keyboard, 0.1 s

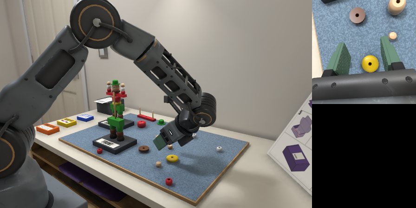R 24 305 665, -53 69 49, 68 -1 73, 56. Base. Camera 382, -1 26 96, 100 2 0

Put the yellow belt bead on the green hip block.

> d4 f6 s2
